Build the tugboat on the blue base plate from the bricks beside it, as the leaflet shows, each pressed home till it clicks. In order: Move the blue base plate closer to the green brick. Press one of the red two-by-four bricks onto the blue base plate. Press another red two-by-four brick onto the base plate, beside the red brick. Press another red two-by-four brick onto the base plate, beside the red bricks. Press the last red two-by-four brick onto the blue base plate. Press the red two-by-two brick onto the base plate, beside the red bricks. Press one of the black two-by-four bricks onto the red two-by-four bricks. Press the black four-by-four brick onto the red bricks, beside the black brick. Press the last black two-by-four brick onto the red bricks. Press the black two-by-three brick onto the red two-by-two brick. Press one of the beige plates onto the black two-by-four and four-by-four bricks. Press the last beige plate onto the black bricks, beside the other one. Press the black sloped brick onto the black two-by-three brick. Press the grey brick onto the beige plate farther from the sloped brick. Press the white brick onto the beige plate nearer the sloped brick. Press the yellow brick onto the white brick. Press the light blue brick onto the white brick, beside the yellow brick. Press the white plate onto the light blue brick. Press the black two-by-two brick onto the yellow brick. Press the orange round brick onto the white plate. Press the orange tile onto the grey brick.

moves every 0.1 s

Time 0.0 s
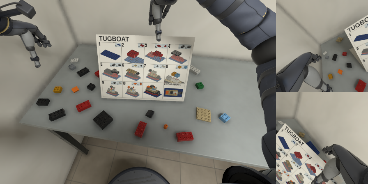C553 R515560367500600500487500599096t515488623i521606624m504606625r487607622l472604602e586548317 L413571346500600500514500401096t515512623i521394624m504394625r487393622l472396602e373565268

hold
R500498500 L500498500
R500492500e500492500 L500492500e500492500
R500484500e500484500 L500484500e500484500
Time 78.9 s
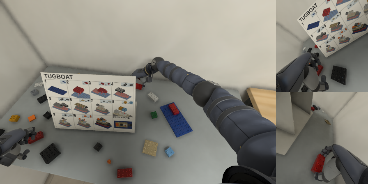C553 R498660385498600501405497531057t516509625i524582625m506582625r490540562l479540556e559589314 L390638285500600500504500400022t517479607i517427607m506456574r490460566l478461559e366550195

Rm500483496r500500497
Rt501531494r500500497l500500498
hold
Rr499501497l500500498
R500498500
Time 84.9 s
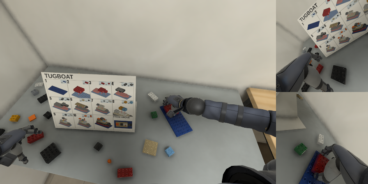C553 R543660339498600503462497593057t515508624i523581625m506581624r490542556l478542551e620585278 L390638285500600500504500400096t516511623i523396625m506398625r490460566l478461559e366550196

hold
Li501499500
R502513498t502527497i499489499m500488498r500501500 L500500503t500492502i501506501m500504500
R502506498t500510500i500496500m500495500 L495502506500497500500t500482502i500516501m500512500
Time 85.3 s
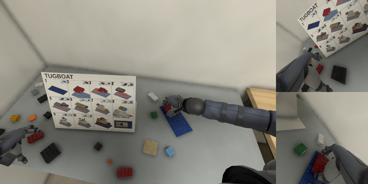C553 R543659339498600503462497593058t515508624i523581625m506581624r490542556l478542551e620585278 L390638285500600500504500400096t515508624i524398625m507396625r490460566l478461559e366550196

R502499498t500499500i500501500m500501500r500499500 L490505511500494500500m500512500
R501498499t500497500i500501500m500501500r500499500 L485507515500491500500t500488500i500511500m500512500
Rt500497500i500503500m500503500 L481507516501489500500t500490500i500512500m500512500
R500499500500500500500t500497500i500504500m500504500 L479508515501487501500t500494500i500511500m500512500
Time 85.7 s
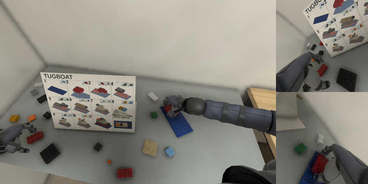C553 R543659338498600502462498593064t515505624i524584625m506584625r490542556l478542551e620584277 L382641291500600500519500402061t515491625i524416625m507413625r490460566l478461559e364552200

R500498500t500494500i500508500m500508500r500498502l500499501 L480510515501486501500t500494500i500505500m500511500
R500493500t500496500i500507500r500499506l500498505 L482511516501486501500i500503500m500505500e493500525
R500486499t500498500r500499505l500499504 L483512516501486500500t500497500m500503500e493499527
R503479493500496500500r500500504l500500505 L483515514501487500500t500499500
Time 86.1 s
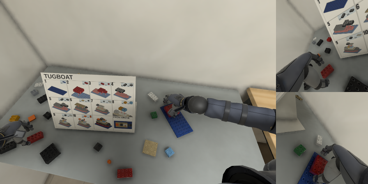C553 R543654337498600502462498592075t515501624i524591625m506591625r490540561l478540555e621583277 L374647298500600502540502408051t515486625i523421625m506420625r490460566l478461559e361552211

R507476484500491500500t500501500r500500502l501499504 L485517512501488501500t501493499i500505499m500505499r500500498l501500499
R512478473500487500500r500500502l501499504 L490519507501490501500t500498500i500501500m500501500r500500501l501500500
R517484463499485500500r500500502 L495520504501493501500t499500500i500499500r500500501
R518489459499483500500r500500502 L498518502500496501500t500503500r500500501
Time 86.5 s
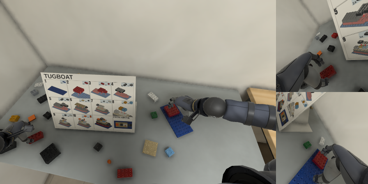C553 R549646324498600501444498583075t515501624i524592625m506591625r490540564l479539559e629571269 L370655301498600503551503414047t515484624i523422625m507422625r490460566l479461559e360554222

R518493459499482500500r500500502 L500516500i500499500
R518495460499482500500r500500502 L500513499
R517495461499482499500 L500509500
R517495462499482499500
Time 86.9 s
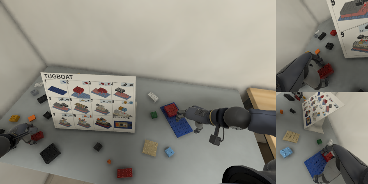C553 R557643307499600500423499564075t515501624i524592625m506591625r490540566l479539559e635556258 L370660301498600502552503415049t515486624i524421625m507422625r490460566l479461559e360556227

R517496462499482500500 L500501500
R516496464500483500500
R514496467500485500500
R513496468499486500500
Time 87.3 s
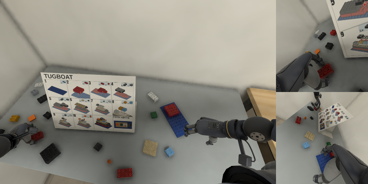C553 R564641291499600500410499543075t515501624i524592625m506591625r490540566l479539559e636542249 L370660301498600502552503415049t515486624i524421625m507422625r490460566l479461559e360556227

R514497470499486500500
R514497471500486499500e498482484
R514496468500487499500e498487475
R514495466500487500500e497487473
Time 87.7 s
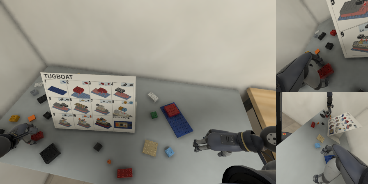C553 R570639277500600500403500525075t515501624i524592625m506591625r490540566l479539559e635533242 L370660301498600502552503415049t515486624i524421625m507422625r490460566l479461559e360556227

R513496469500488500500
R510497476500491500500
R506498486499495500500
R503500495
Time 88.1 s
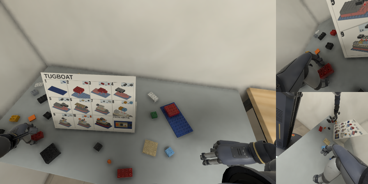C553 R574638269500600500401500514075t515501624i524592625m506591625r490540566l479539559e633528233 L370660301498600502552503415049t515486624i524421625m507422625r490460566l479461559e360556227

hold
hold
L500500499501499499500t500498500i500501500m500502500
Lt500495500i500505500m500505500
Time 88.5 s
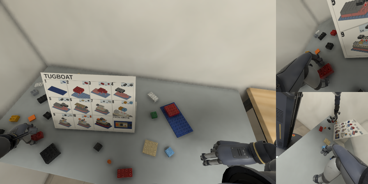C553 R574638268500600500401500514075t515501624i524592625m506591625r490540566l479539559e633528233 L370660301499600503553503415048t515485624i523422625m507423625r490460566l479461559e360556227

L500500499500499500500t500495500
Lt500495500i500505500m500505500
L500500500t500496500i500505500m500505500
Lt500496500i500505500m500505500
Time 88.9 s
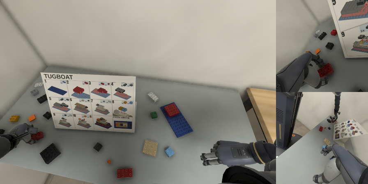C553 R574638269500600500401500514075t515501624i524592625m506591625r490540566l479539559e633528233 L370660301499600503553503415035t515479624i524428625m506429625r490460566l479461559e360556227

Lt500496500i500505500m500505500
Lt499496500i500505500m500505500
Lt499496500i500505500m500505500
Lt500501500i500505500m500500499
